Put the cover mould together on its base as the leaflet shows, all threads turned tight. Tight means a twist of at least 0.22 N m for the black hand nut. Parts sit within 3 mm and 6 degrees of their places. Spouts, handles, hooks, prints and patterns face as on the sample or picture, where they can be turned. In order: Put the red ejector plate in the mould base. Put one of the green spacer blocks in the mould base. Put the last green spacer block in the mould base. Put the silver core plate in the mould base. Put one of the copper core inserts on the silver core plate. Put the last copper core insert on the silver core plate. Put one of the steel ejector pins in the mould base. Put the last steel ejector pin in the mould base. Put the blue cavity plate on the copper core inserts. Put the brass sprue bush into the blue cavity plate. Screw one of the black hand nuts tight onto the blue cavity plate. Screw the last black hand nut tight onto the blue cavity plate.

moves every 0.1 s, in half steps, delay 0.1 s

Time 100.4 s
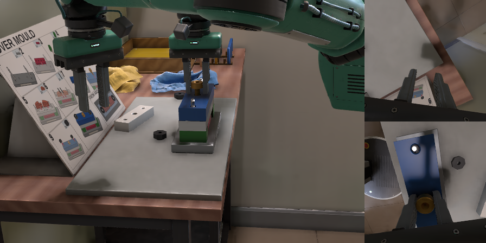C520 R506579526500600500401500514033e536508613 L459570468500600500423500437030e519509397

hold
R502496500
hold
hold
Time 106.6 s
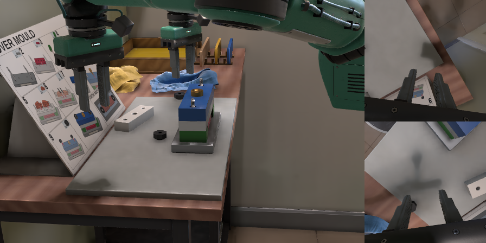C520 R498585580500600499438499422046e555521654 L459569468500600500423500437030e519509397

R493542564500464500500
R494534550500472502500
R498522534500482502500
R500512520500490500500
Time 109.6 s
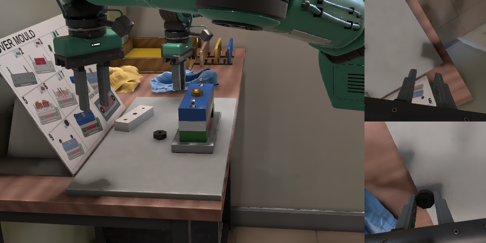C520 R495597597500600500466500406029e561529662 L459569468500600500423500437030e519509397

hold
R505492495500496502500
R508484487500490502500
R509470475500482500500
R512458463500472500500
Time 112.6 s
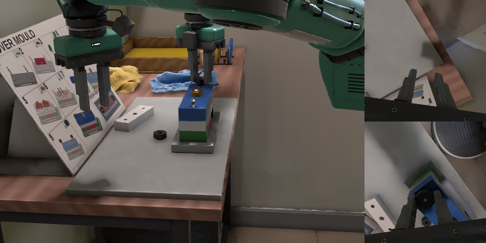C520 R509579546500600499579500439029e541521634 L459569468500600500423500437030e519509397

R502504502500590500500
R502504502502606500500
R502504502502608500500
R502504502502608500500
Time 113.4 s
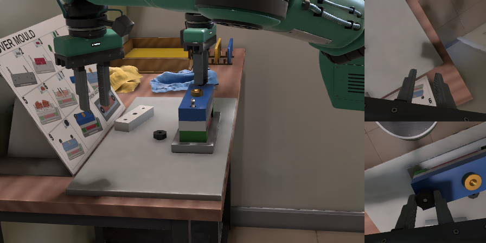C520 R509579546498600499459499409029e542514633 L459569468500600500423500437030e519509397

R502504504502608498500e501476488
R502504504502610498500
R502504504502608498500
R502504504502608498500
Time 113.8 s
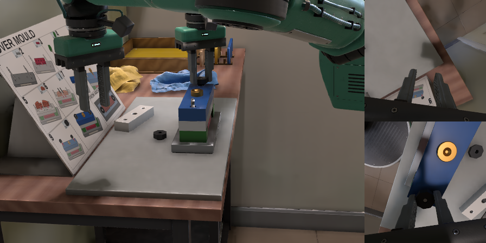C520 R509579546499600500405499468029e543509632 L459569468500600500423500437030e519509397

R502504504502608498500e502474484
R504504504502608496500
R504504504502610496500
R504504504502610498500
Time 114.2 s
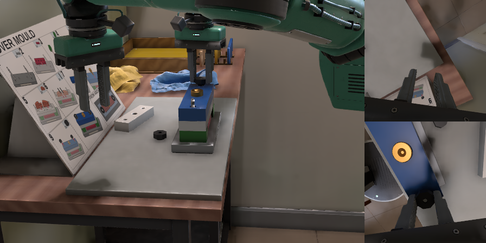C520 R509579546499600500411499546029e544503630 L459569468500600500423500437030e519509397

R502504502502608498500e506468483
R502504502502610498500
R502504502502608498500
R502502504502608498500
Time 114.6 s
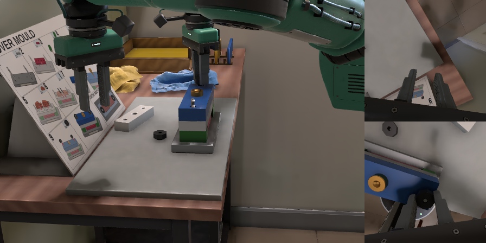C520 R509579546500600500474500596029e546496627 L459569468500600500423500437030e519509397

R502502504502610498500
R502502504502610498500e511460473
R502502504502608498500
R502502504502610498500
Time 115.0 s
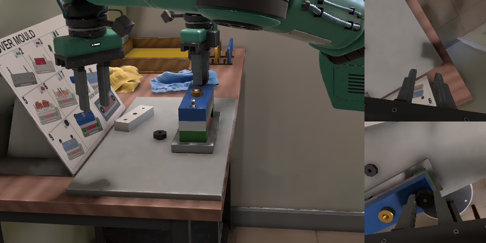C520 R509580546501600499552500585029e548488623 L459569468500600500423500437030e519509397

R502502504502610498500
R502502504502610498500
R502502504502602498500
R502502504502562498500
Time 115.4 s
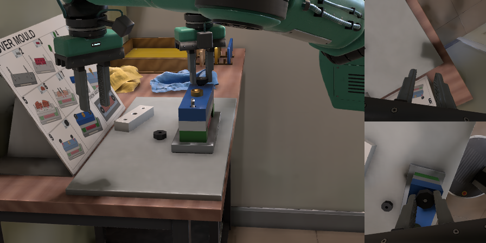C520 R509580546500600498598501520029e552479616 L459569468500600500423500437030e519509397

R502502504502522498500
hold
hold
R502502504500500498511
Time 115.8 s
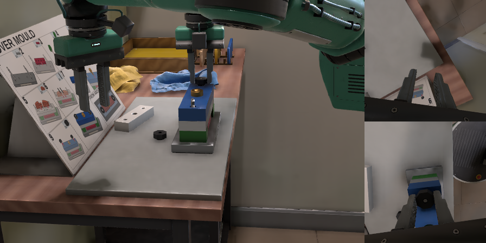C520 R509580546499600498600501492029e553475613 L459569468500600500423500437030e519509397

hold
hold
hold
R504496498502494500500
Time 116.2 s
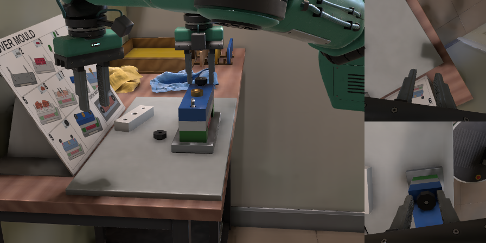C520 R509580547500600498600500492040e553476613 L459569468500600500423500437030e519509397

R504498498500458500500
R504498500500418500500
R502500504498400500500
R502500502498398500500
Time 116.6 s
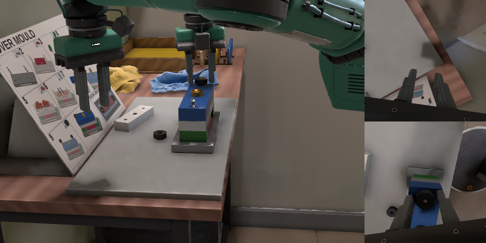C520 R509580546501600499597499524040e551480616 L459569468500600500423500437030e519509397

R504498500500398502500
R504498498500396502500
R504498500498396500500e486538518
R502500502498396500500
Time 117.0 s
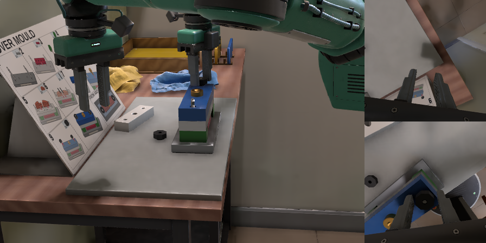C520 R509580546501600500552500586040e548489623 L459569468500600500423500437030e519509397

R502500502500398502500
R502498500500398502500
R504498500498398500500
R504500500498396500500
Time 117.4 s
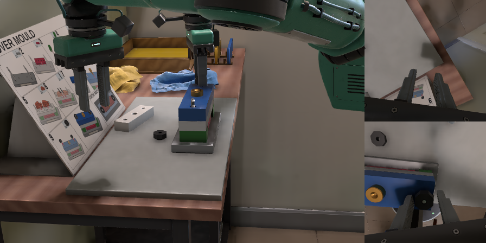C520 R509580547501600501476499597040e545496627 L459569468500600500423500437030e519509397

R502500500500396500500e491528509
R502498500500398500500
R502498500498398500500
R502498502498398500500
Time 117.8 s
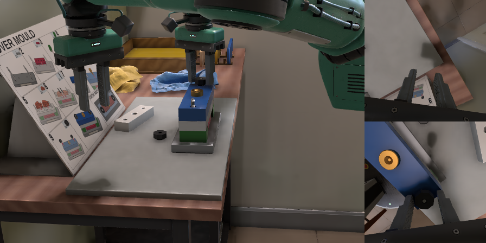C520 R509580547501600501414500551040e543503629 L459569468500600500423500437030e519509397

R504498502500396502500e495524507
R504498500498398502500
R502500500498398500500
R502500500500396500500e494522501
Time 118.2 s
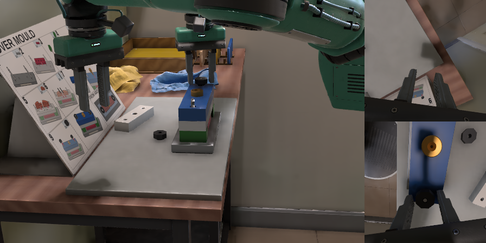C520 R509580547499600501403499476040e543509632 L459569468500600500423500437030e519509397

R502498500500396500500
R504498500500396500500
R504500500498396500500
R502498500498398500500e498518504
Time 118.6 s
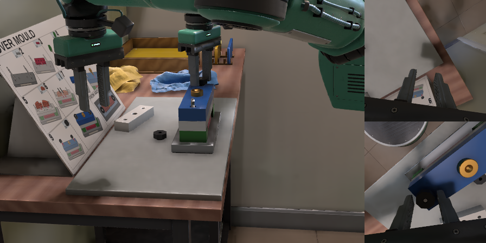C520 R509580547499600501449500414040e542514633 L459569468500600500423500437030e519509397

R502498500500398500500
R502498500500398502500
R504500500498396502500
R504498500498404500500
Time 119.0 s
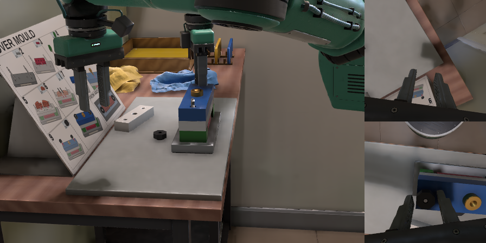C520 R509580546499600500524500403040e541518634 L459569468500600500423500437030e519509397

R502498500500440500500
hold
hold
R504498500500500500460
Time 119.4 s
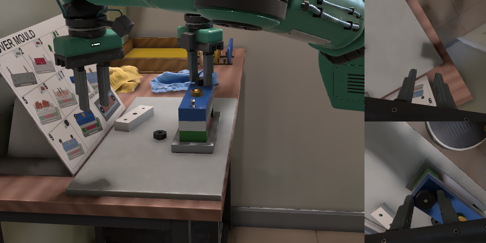C520 R509580546499600499565500424040e541521634 L459569468500600500423500437030e519509397

hold
hold
hold
R502498502500508500500
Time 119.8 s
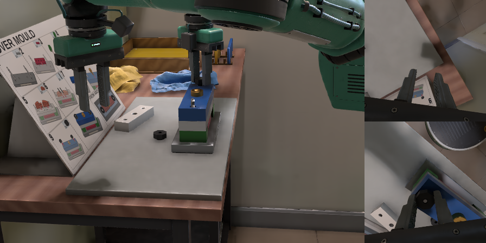C520 R509580546499600499565500424029e541521634 L459569468500600500423500437030e519509397

R502498502500546500500e502488500
R502498502500586500500
R502498502502606500500
R502498502502608500500
